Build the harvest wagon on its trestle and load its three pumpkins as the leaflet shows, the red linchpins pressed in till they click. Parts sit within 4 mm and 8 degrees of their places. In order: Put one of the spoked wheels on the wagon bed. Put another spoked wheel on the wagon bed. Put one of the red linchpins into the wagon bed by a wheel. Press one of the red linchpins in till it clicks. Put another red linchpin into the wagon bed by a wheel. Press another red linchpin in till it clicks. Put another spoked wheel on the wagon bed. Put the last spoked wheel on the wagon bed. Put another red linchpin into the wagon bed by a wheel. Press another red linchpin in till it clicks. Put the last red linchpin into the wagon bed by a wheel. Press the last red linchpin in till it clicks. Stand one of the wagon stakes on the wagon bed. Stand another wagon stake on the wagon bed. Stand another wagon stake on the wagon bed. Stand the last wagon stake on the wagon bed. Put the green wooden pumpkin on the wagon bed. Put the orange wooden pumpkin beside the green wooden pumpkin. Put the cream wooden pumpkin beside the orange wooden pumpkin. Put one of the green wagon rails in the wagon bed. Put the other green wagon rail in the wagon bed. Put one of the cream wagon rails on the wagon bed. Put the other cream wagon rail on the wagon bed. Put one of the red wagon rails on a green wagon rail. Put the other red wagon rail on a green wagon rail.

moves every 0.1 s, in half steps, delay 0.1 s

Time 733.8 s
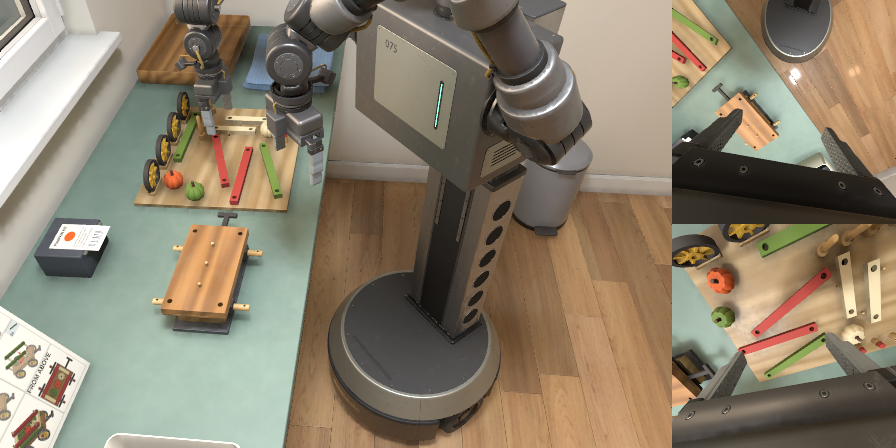C547 R427712542503600496518504598110e443629600 L485664440500600500559499419110e536559415

R492490506506486504500e494486492
R494492506504488504500e498484494
R496494504502492504500
R498496504502494502500
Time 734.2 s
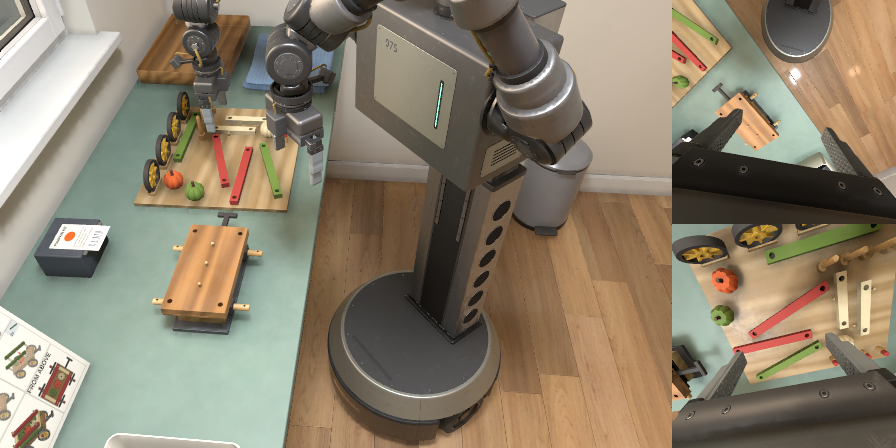C547 R425710543501600499508501600110e442626599 L485664440500600500559499419110e536558415

hold
hold
R480504488500500500485 L516500480500496500500
R459506475 L535502459500492500500
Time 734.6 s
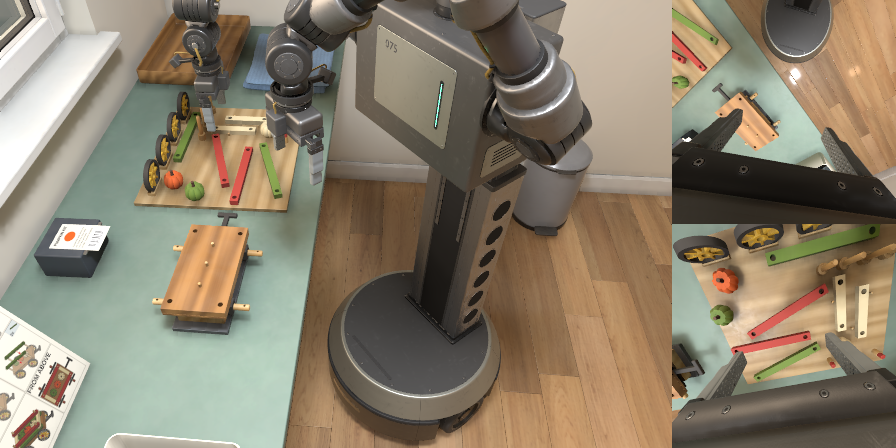C547 R425710543500600500506500600110e442625599 L485664440500600500559499419110e536559415

R435510458 L556504433500486500500e538496427
R421512446e454482431 L570506416500484500500e548502405
R407516440e450490419 L580510404502482500500e559512387
R404520438e452504415 L582516402500480500500e563522384
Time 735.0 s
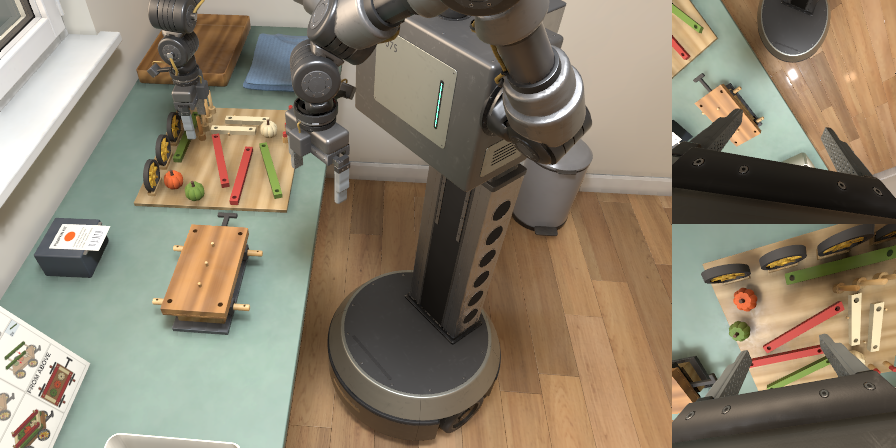C547 R411712535501600500506500600095e434621588 L497665426500600500566500425110e544558402

R399524439 L582522404500480500500e565532388
R403528442 L580528406500480498500e567544390
R413534448e466528415 L580536406500480498500e567550398
R429540456e474538427 L578546408498482500500e565566398
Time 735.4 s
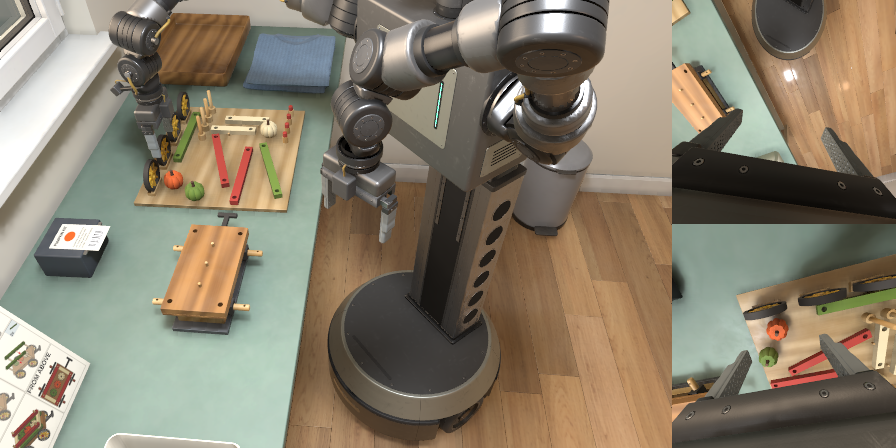C547 R391718523501600500506500600095e425622569 L514669406500600501577501436110e557564378

R457542475 L574560416498484500500e559586395
R480538490 L568572422498484500500e552594405
R494524498 L560588431500486498500e540606415
L549598443498488498500e528608425
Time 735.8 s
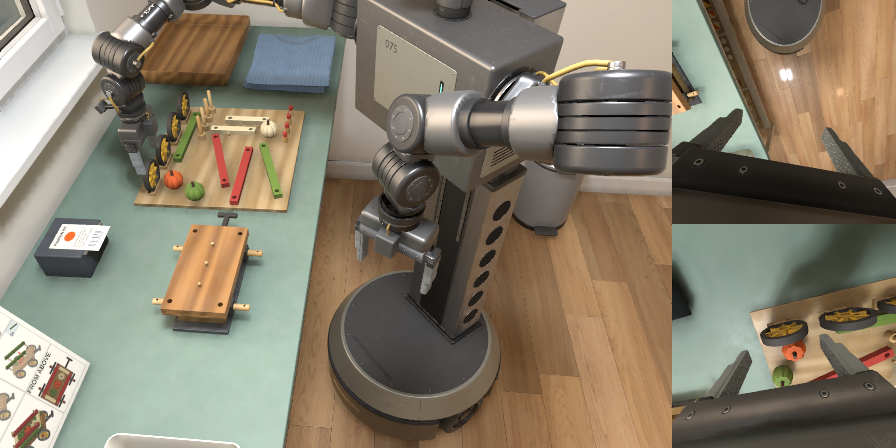C547 R383726518501600500506500600095e420628558 L528682389499600500583501445110e570580357

L537606459498490500500e510618438
L523604471498494500500e497606454
L512586484e487578474
L504562494
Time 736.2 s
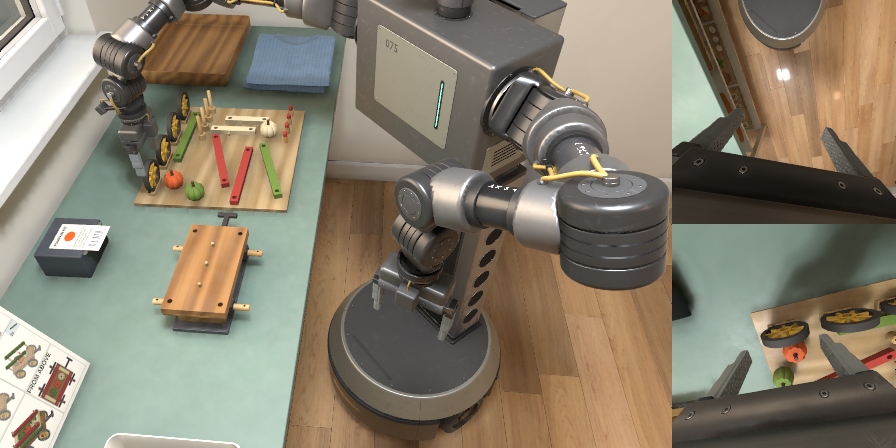C547 R383726518500600500506500600095e420629558 L535704381500600501586500450110e574603344

L500532500
hold
hold
hold
R500520502500498500500
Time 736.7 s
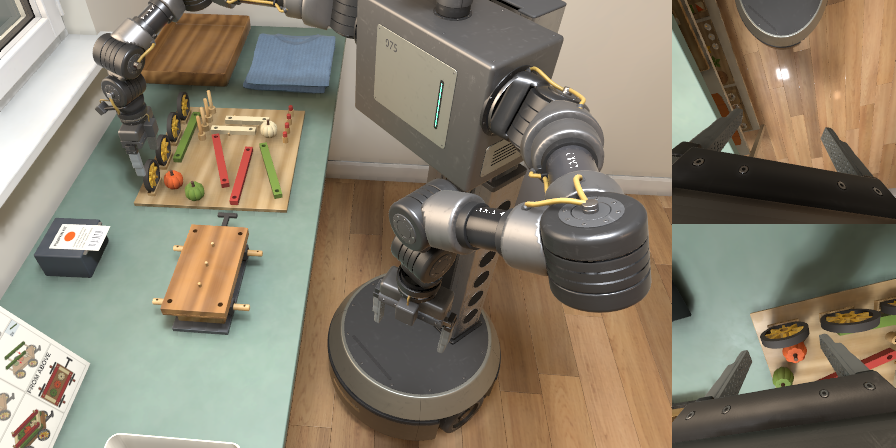C547 R383726518500600500506500600095e420629558 L535710381500600500586500450110e571610342

R500542506
R500556506
R500556502
R500552498
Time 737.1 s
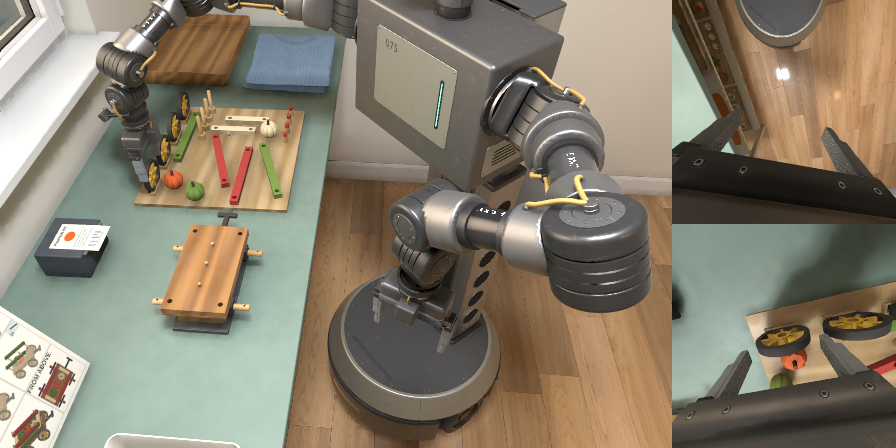C547 R383733519500600500505500600095e420633557 L535710381500600500586500450110e571610342

R500546500 L502500500
R500526500
hold
R500500500
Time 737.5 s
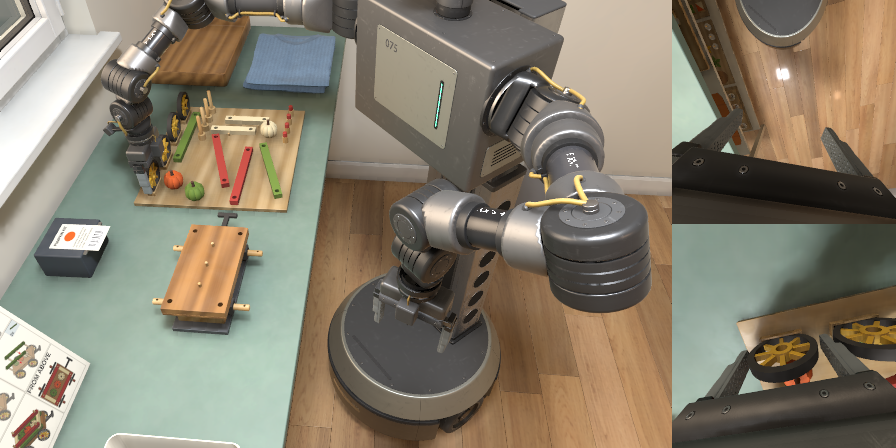C547 R383742519500600500505500600095e419638554 L535710381500600500586500450110e571610342

R502500500500500502460
R502500500500500502460
R500498500500500500460
R500500500500500500460
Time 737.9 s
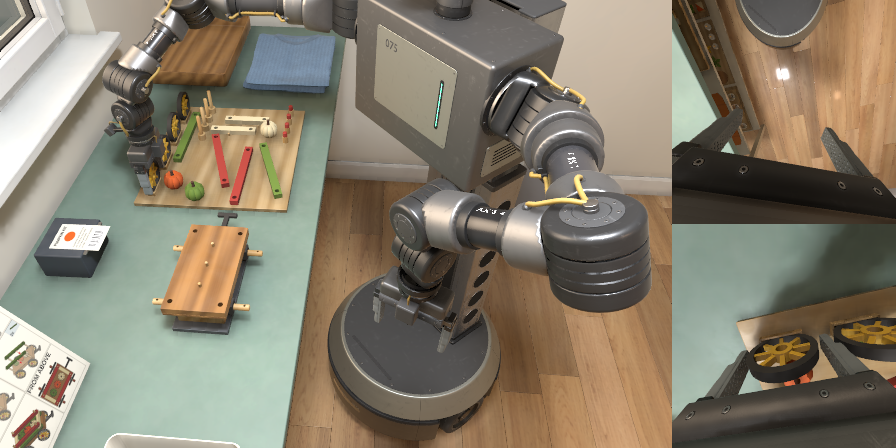C547 R383742519499600500505500600091e420638555 L536710381500600500586500450110e571610342

R500500500500500500490
R500500500500500500490
R500500502500500500490
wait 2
R500500500
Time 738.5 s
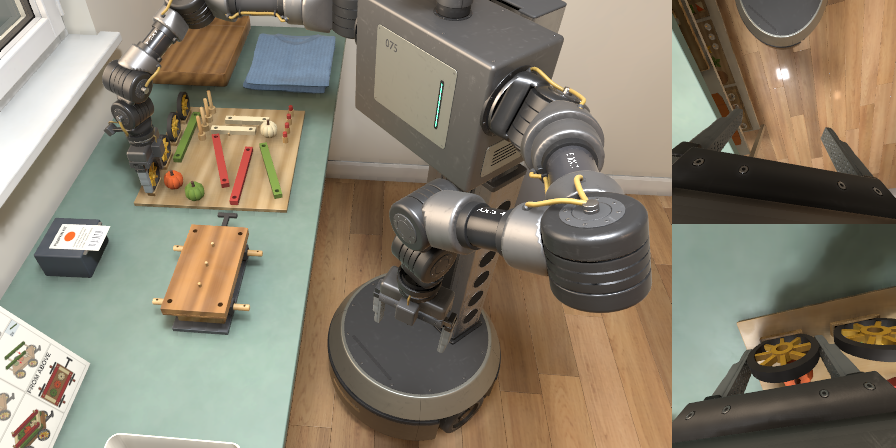C547 R383742519499600500505500600083e420638555 L536710381500600500586500450110e571610342

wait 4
R502474500
R504448498
R518418484
R539406471
